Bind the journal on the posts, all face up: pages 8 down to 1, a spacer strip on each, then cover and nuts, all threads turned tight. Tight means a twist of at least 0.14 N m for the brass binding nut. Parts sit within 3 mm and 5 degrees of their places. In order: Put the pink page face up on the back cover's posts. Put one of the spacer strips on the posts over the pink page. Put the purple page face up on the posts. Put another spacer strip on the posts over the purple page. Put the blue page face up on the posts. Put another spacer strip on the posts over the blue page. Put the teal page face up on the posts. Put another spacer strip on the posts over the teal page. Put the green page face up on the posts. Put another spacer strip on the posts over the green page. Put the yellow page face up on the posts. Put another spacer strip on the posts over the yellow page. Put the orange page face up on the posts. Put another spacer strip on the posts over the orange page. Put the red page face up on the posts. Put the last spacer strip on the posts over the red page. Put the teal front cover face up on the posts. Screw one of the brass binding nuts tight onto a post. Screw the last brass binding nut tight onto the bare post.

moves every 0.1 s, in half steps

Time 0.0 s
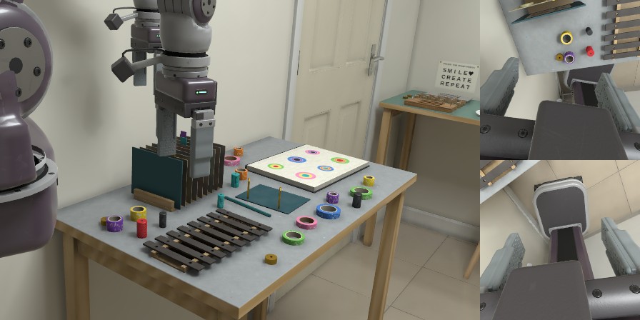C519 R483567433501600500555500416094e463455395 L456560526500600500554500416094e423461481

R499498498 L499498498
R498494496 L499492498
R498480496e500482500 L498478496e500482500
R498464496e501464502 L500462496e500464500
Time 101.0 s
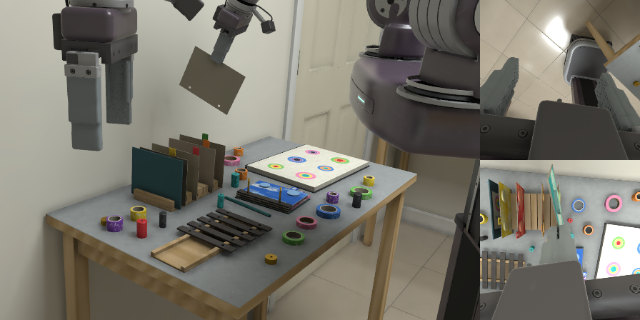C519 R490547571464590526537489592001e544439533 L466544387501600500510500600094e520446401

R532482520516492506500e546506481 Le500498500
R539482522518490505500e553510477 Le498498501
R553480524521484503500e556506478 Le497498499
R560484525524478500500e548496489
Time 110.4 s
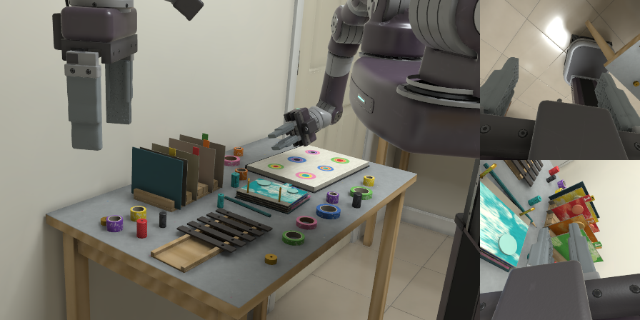C519 R527597571429524434460409511023e572521582 L466544387501600500510500600094e519445401

R435464475462540467500
R442474470461538463500
R446482466460536461500
R452490459461534459500
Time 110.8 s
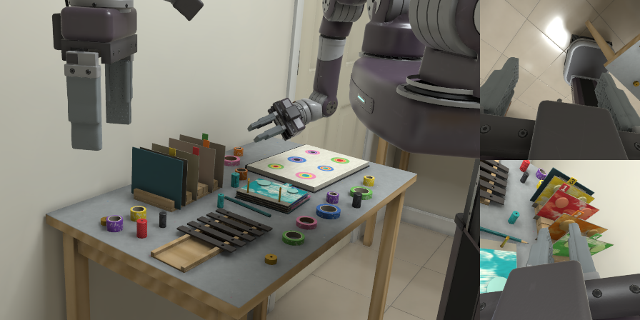C519 R513591565418528449446431548023e564508581 L466544387501600500510500600094e519445401

R459498451462532456500
R467508443463530453500
R475516437464526453500
R485520430467522449500
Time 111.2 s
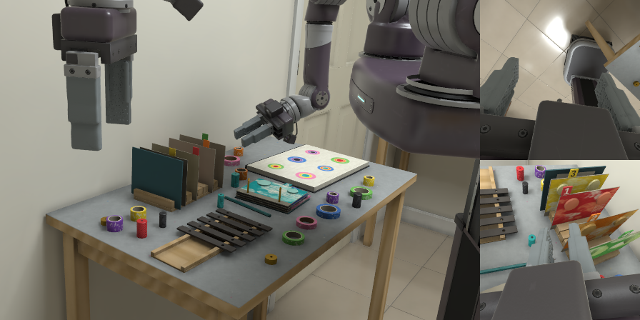C519 R505593553420543458443468576023e553500576 L466544387501600500510500600094e519445401

R490526423468520446500
R498530417474520444500
R508534413479518441500
R516536411484516441500
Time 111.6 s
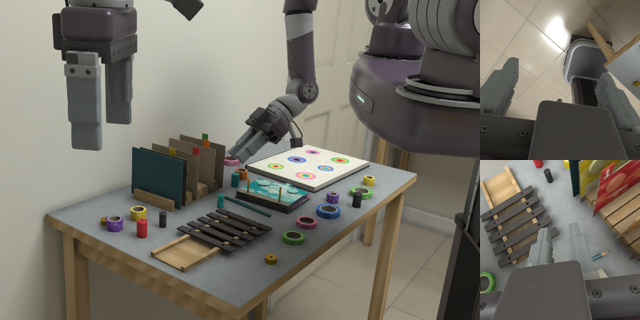C519 R504600536437566458451508587023e538494566 L466544387501600500510500600094e519445401

R521536413490514441500
R521536422497514442500
R518534430505516445500
R510530440510518451500
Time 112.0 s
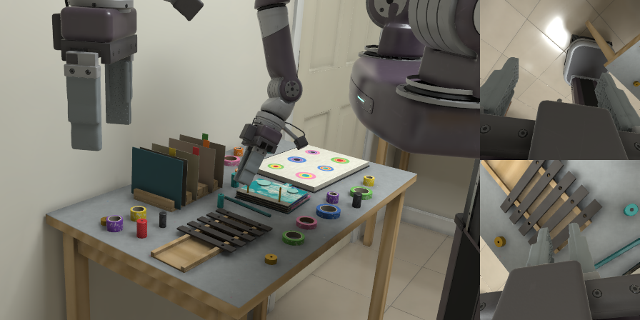C519 R508608518466586462471529591023e520491546 L466544387501600500510500600094e519445401

R497526451516522459500
R484524457520526466500
R473520462520532473500
R461516465519538480500
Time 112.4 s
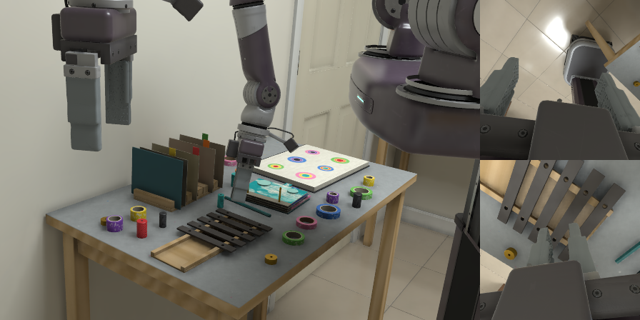C519 R504614508484597479498521598023e509489521 L466544386501600500510500600094e519445401

R455514466516540488500
R458514467514538491500
R464512470510534493500
R471512472508532494500
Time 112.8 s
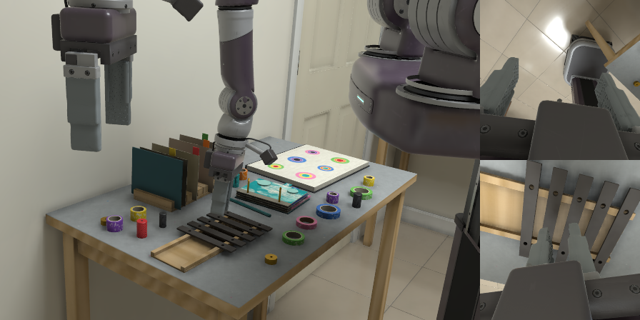C519 R495618501489599494527509596023e506491505 L466544386501600500510500600094e519445401

R475514470508532494500
R479520465505536491500
R486524460499538489500
R492522468499532489500
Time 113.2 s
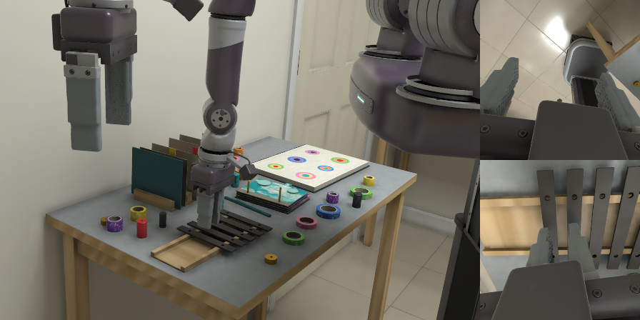C519 R490622493495600499552503585023e506496495 L466544386501600500510500600094e519445401

R497518479500522491500
R499510489500512496500
hold
hold
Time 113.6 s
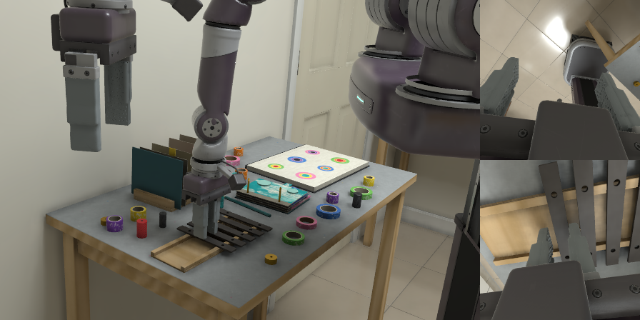C519 R490625490500600500561500579023e505500493 L465544386501600500510500600094e519445401

R502498504
hold
hold
R502498504
hold
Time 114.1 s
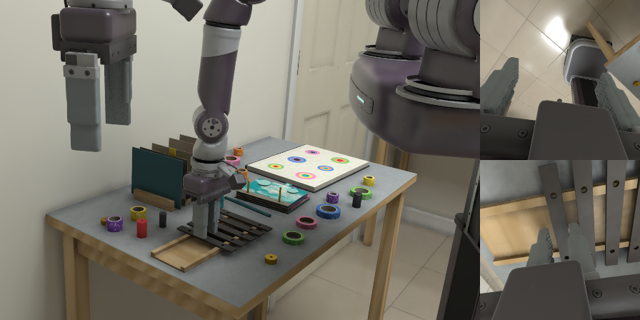C519 R490625490500600500561501579023e505499493 L466544386501600500510500600094e519445401

R502500504
hold
R501498502
hold
R503500501
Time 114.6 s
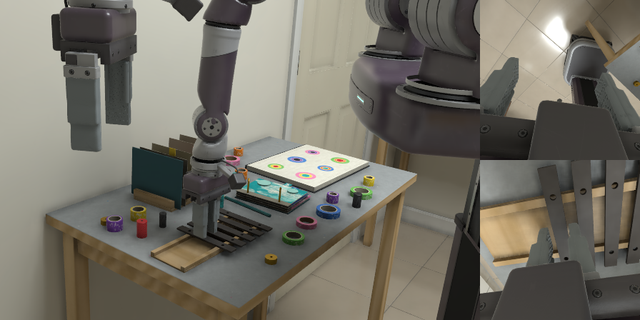C519 R490625490500600500561501579023e505500494 L466544386501600500510500600094e519445401

R503502501
R503504501
R501508502
R501508502
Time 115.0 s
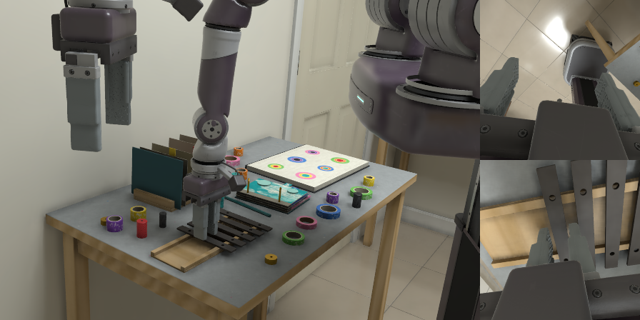C519 R490626490500600500561501579023e505501494 L466544386501600500510500600094e519445401

R501508502
R503508501
R503506501
hold
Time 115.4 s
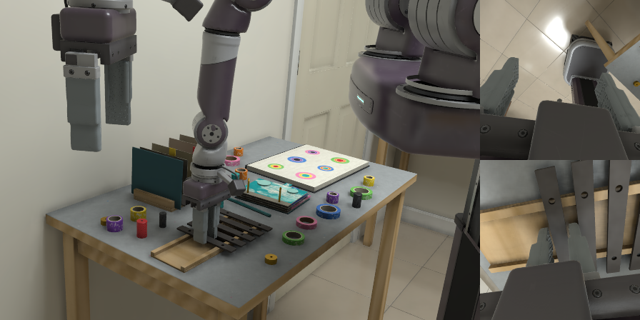C519 R490628490500600500561501579023e505503494 L466544386501600500510500600094e519445401

R501500502
R501500502500500500478
hold
R503498501
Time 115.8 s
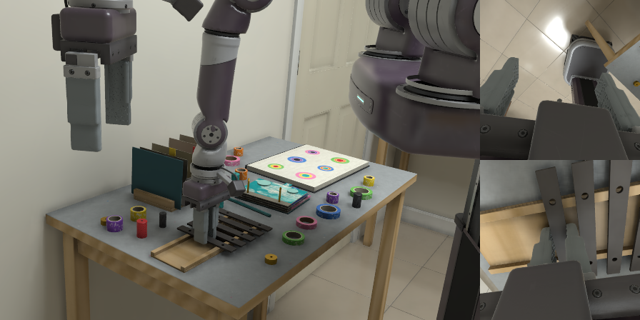C519 R490628490500600500561500579017e505503494 L466544386501600500510500600094e519445401

hold
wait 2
R505486506
R509472515500498500500
R524464537
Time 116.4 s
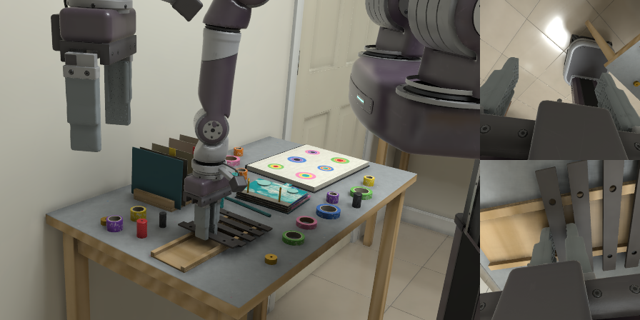C519 R490626492500600500561501579017e505500495 L465544386501600500510500600094e519445401

R538460562500498500500e494456545 Le498502501
R552458586500496500500e490454569 Le498502501
R565460604e499458591 Le497502499
R571466613499496498500
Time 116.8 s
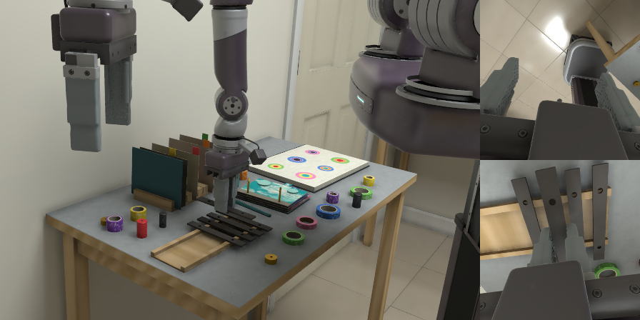C519 R501617509499600499559501581017e505490510 L465544386501600500510500600094e519445401

R570472615
R570480617502496499500
R568488612504496498500
R558500594504496498500
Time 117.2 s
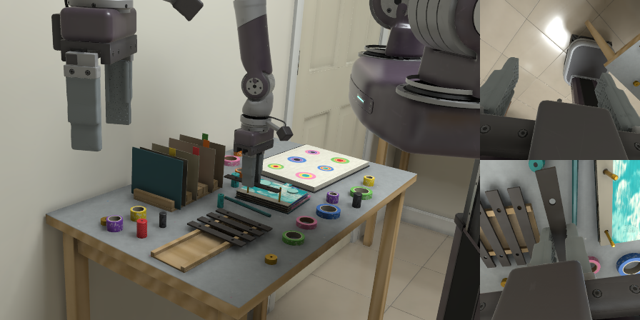C519 R515612534499600499556501583017e512486536 L466544387501600500510500600094e519445401

R546508574
R532512549502498499500
R516512525500498500500
R507508510
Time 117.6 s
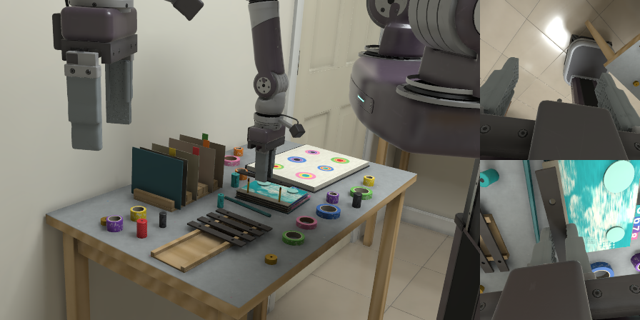C519 R522615546500600499555501584017e519488549 L466544387501600500510500600094e519445401

hold
hold
hold
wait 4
R502500499
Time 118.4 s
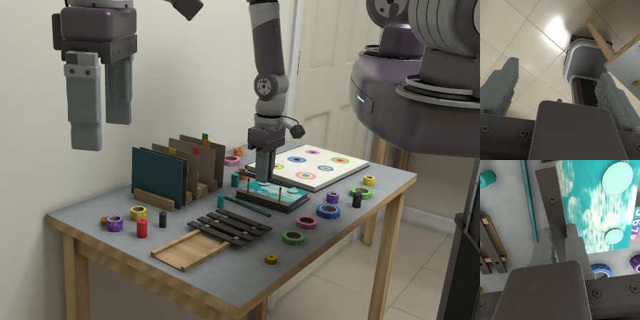C519 R522615546500600499555501584017e519488549 L466544387501600500510500600094e519445401

R501502497
R501504497
R502506499
R502508499
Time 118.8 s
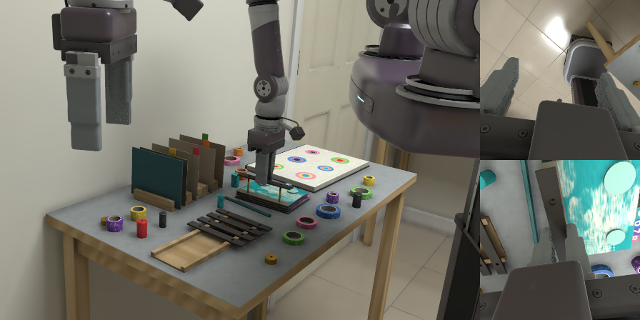C519 R522616546500600499555501584017e518490549 L466544387501600500510500600094e519445401

R502508499
R502506499
R502506499
hold
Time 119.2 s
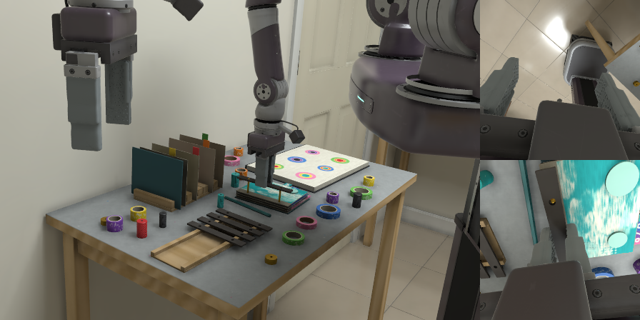C519 R522618546500600499555501584017e518492549 L466544387501600500510500600094e519445401

hold
hold
R501498502
R501500502
hold
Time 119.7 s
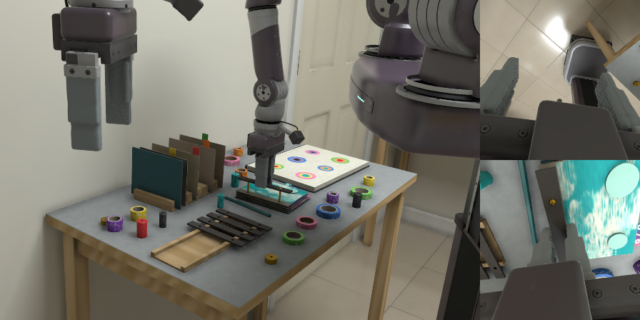C519 R522619546500600499555501584017e518492549 L466544387501600500510500600094e519445401

R503502501
R503504501
R502506499
R502508499
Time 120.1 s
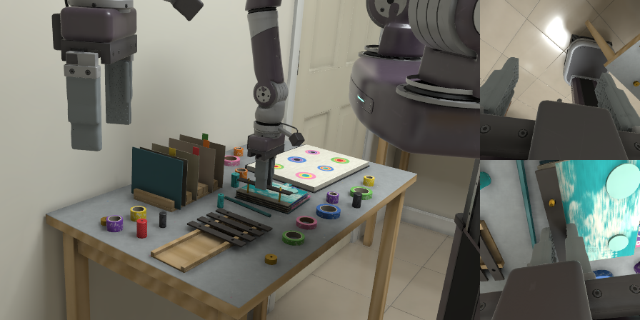C519 R522620546500600499555501584017e518493550 L466544387501600500510500600094e519445401

R502510499
R502510499
R502508499
R502508499
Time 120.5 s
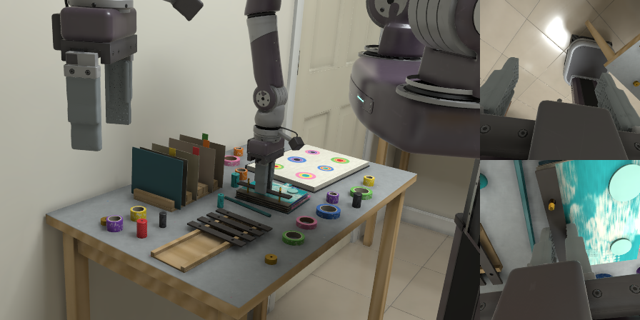C519 R522622546500600499555501584017e518495550 L466544387501600500510500600094e519445401

R502510499
R502510499
R503508501
R503508501
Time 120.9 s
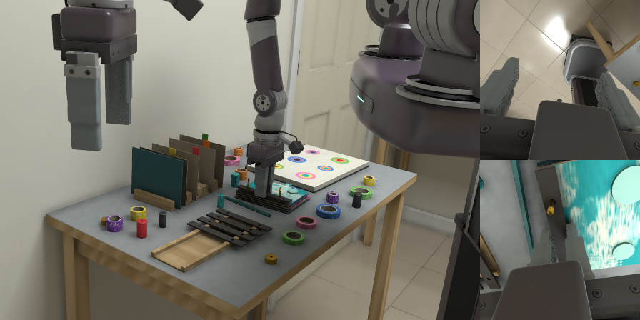C519 R522625546500600499555501584017e518498550 L466544387501600500510500600094e519445401

R502506499
R502504499500500500510
hold
hold
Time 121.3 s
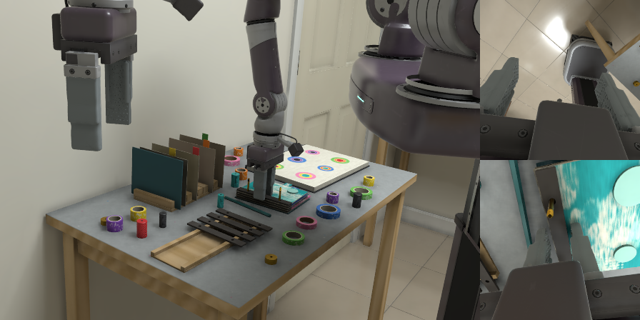C519 R522626546500600499555501584027e517499550 L466544387501600500510500600094e519445401

hold
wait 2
R499480503
R494458507502500499484
R485432516
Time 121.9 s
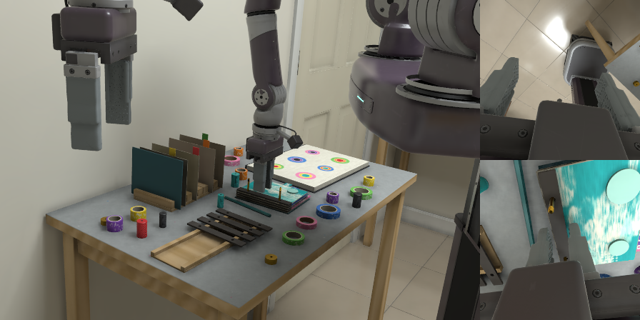C519 R521620547500600500555500584012e518495550 L466544387501600500510500600094e519445401

R474416525
R458408537
R443410549
R432418556
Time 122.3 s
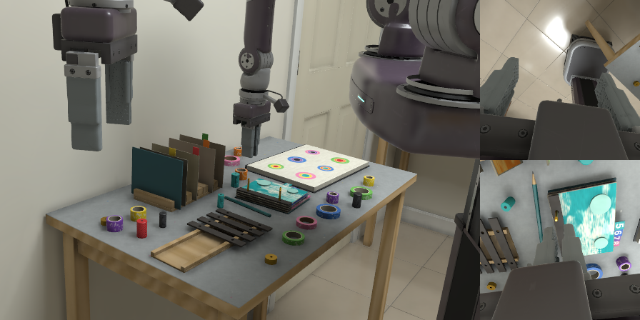C519 R511600556500600500555500584011e521476549 L466544386501600500510500600094e519445401

R421432563
R413450565498500501500
R412468561496500502500
R421486553497500504500
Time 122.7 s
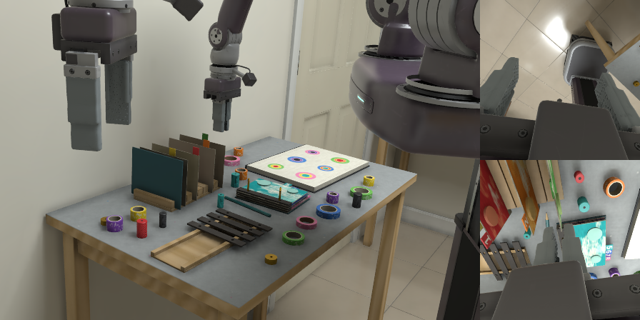C519 R492591570500600499555501584011e521473550 L466544387501600500510500600094e519445401

R437502541497500504500
R459510526
R478510515499500503500
R492506506
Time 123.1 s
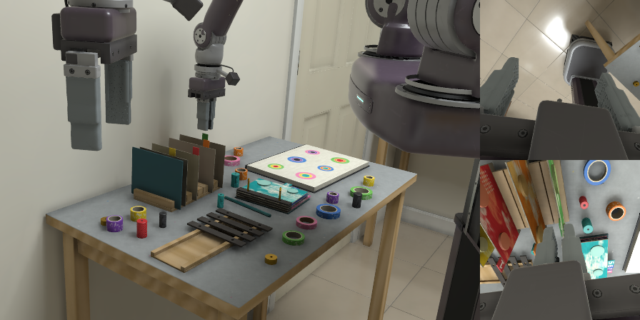C519 R484593575499600497555503584011e518479552 L465544387501600500510500600094e519445401

hold
hold
hold
hold
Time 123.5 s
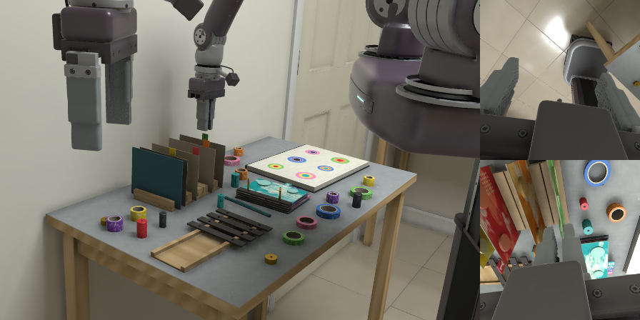C519 R484593575498600497555503584011e518480552 L466544387501600500510500600094e519445401

R502506499
R500514500501498502500
R500522500
R500526500503498501500
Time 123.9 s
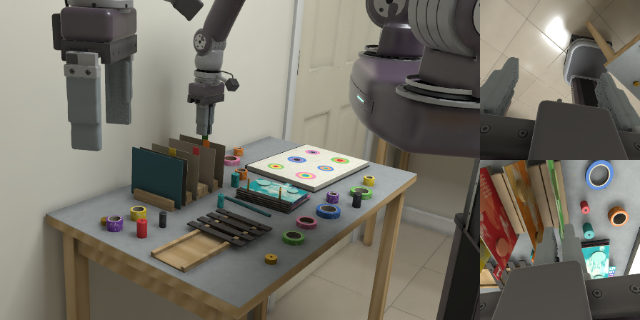C519 R483597575498600497554503584011e518482553 L466544387501600500510500600094e519445401

R499526498
R498520496504500498500
R499512494504500498500
R500504496504500498500
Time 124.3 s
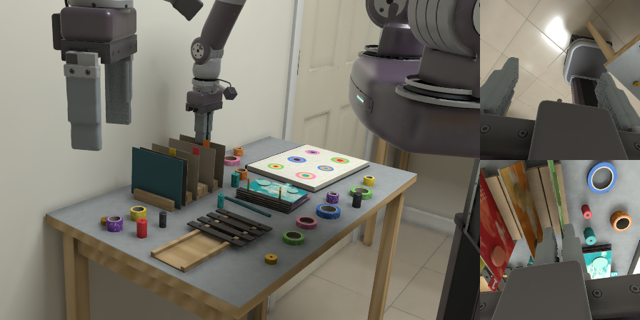C519 R483601575499600500553501585011e516486552 L466544387501600500510500600094e519445401

hold
R502498499502500499500
hold
R502498499500500500489
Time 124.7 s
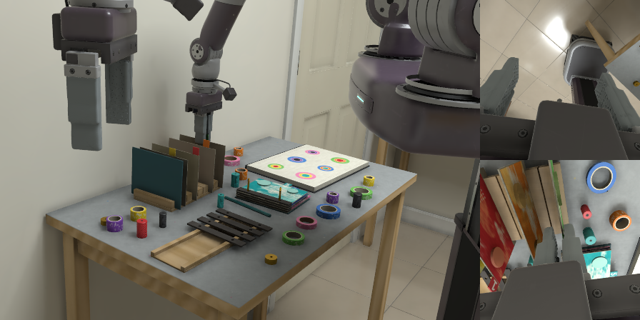C519 R483601574500600501553500585007e515487552 L466544387501600500510500600094e519445401

hold
R502496499
R502490499
R502484499
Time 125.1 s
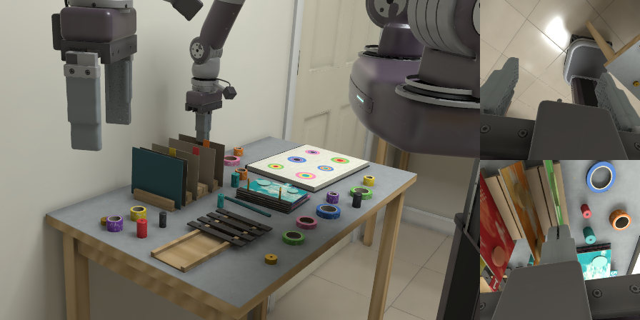C519 R483601574500600501554500584001e516486552 L465544387501600500510500600094e519445401

R502478499
R502474499
R502474499
R502478499
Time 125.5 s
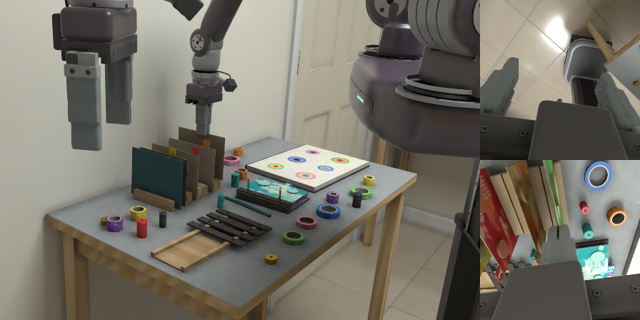C519 R483595575500600501553500585001e517482551 L466544387501600500510500600094e519445401

hold
hold
R502498499
hold
R504496498
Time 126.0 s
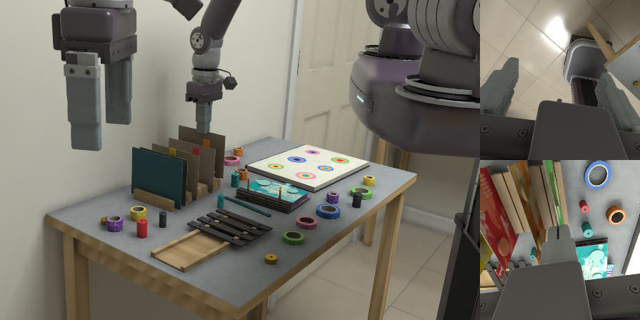C519 R483595574500600501553500585001e517481551 L466544387501600500510500600094e519445401

R512492497502496504500
R521486497504492505500
R539480497506490508500
R552476498509490509500
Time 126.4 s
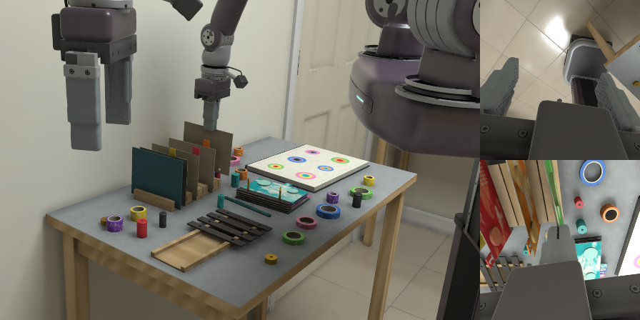C519 R489592574495600504548499588001e520476551 L465544387501600500510500600094e519445401

R566474500512488512500
R572476504515488513500
R575480505514484511500
R576484506515482508500
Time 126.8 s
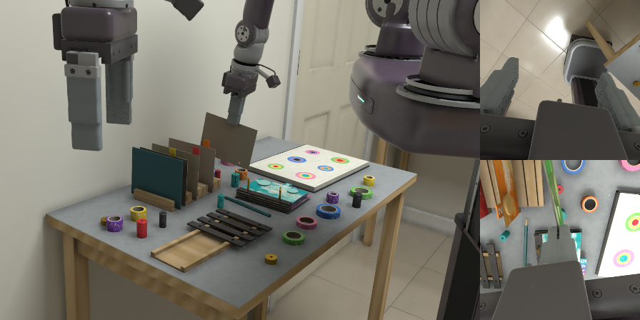C519 R504587575485598514539493592001e528466551 L466544387501600500510500600094e519445401

R570490507511480506500
R558494506509478505500
R547496502507478506500
R539498499504476509500
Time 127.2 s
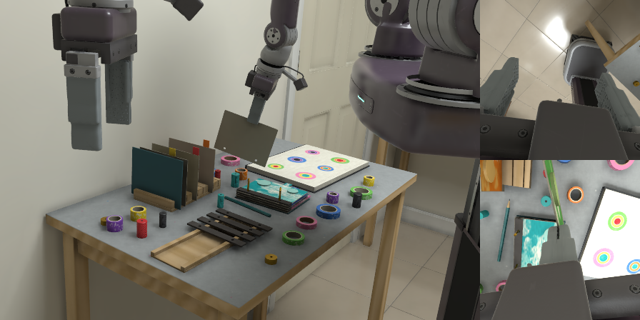C519 R515586576477596517523489597001e537463555 L466544387501600500510500600094e519445401

R538502496503470512500
R537502494506464513500
R531502494508462518500
R522502499509464524500
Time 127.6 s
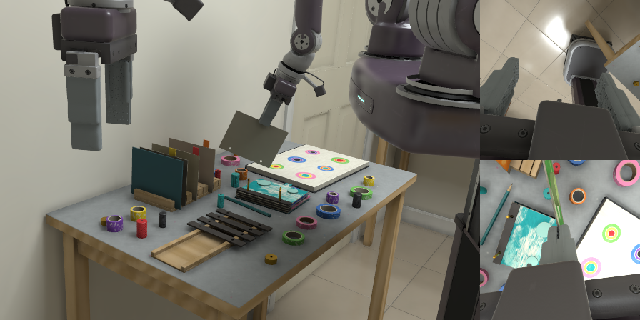C519 R522587575461591513498485599001e546465562 L466544387501600500510500600094e519445401

R511500504511464528500
R502496508513464532500
R496494511517462536500
R491492513520462537500
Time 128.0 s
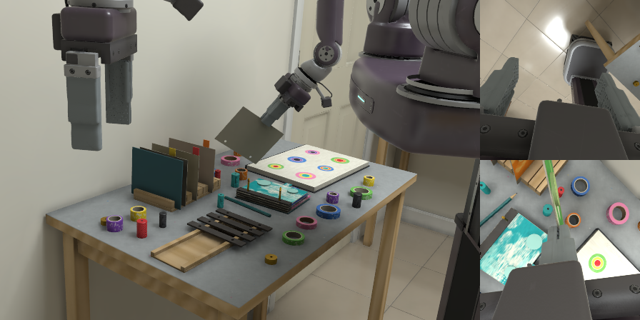C519 R522586577437577508476471592001e558472571 L466544387501600500510500600094e519445401

R486490513521462539500
R485488511523462540500
R486488509526460541500
R488490503528458540500
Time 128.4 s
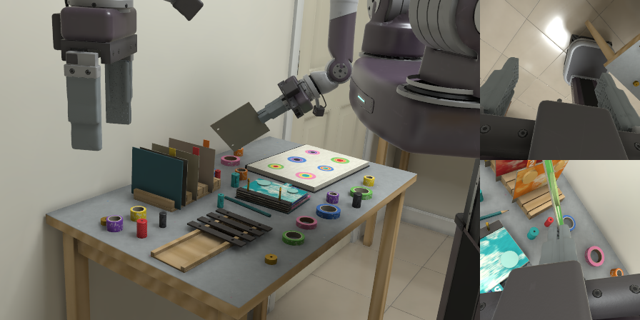C519 R519584579416555497462446575001e567483578 L466544387501600500510500600094e519445401

R492494497527458538500
R496496491527456538500
R500502487526456536500
R505508482526454536500
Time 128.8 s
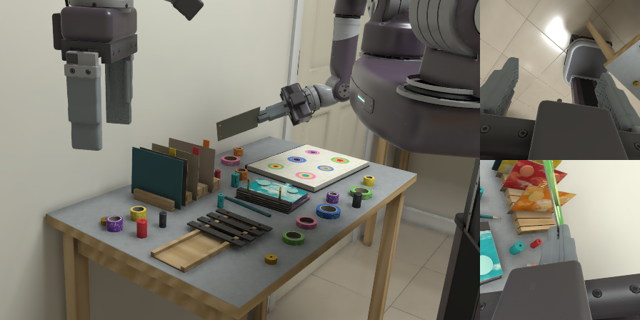C519 R518585577409532475459422548001e572496583 L466544387501600500510500600094e519445401

R512516479527454534500
R520524477526454532500
R526532475525452530500
R530542475524450528500
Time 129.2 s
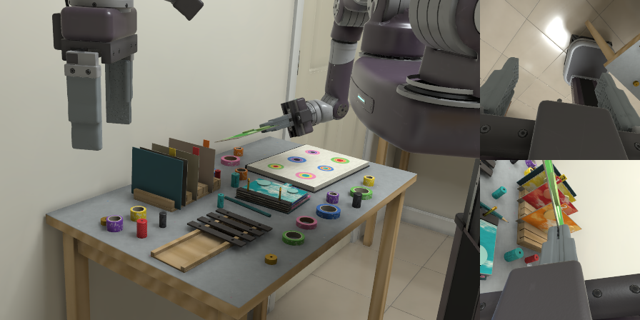C519 R522591572417519448468407518001e573512584 L466544387501600500510500600094e519445401

R538550478525450526500
R542556480524450522500
R541558483524454518500
R540556486523462516500
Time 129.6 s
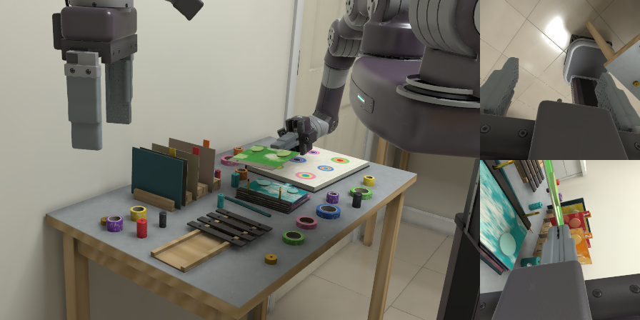C519 R531604569438518424482402491001e571531582 L466544387501600500510500600094e519445401

R532546489517470512500
R523530492512480507500
R513514494
R505504497503498501500
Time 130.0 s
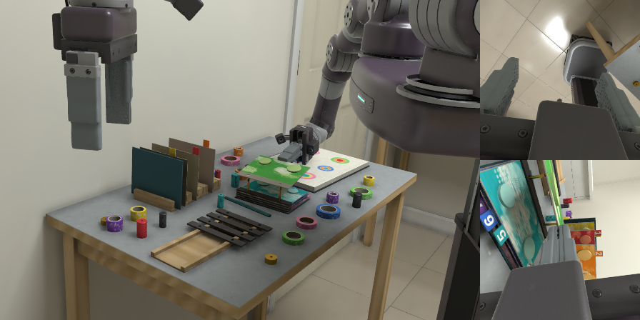C519 R536610568447521418488402483001e571540579 L466544387501600500510500600094e519445401

hold
R500498500
hold
R501500497
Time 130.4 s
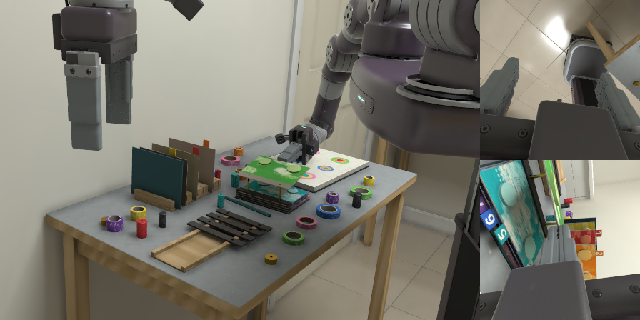C519 R535610568447521418488402482001e571540579 L466544387501600500510500600094e519445401

R501502497
R501504497502500499500
R503504496
R503504496
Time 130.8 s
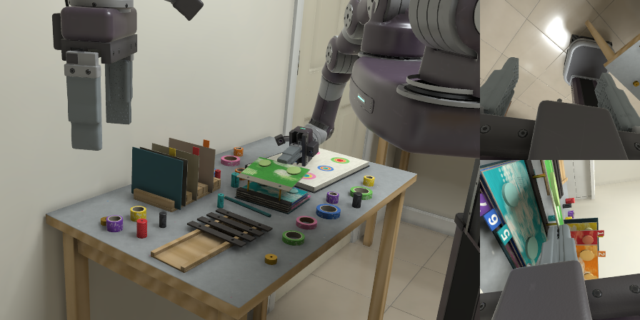C519 R535611567447522418488402482001e571541579 L466544387501600500510500600094e519445401

R501506497
R502506499
R502506499
hold
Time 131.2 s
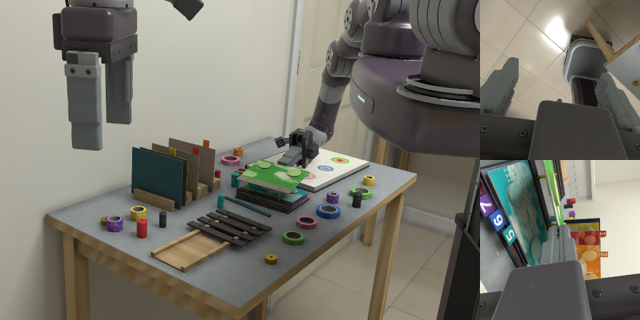C519 R536613567447522418488402482001e571543578 L466544387501600500510500600094e519445401

hold
hold
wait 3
R502500499
R502502499499500498500
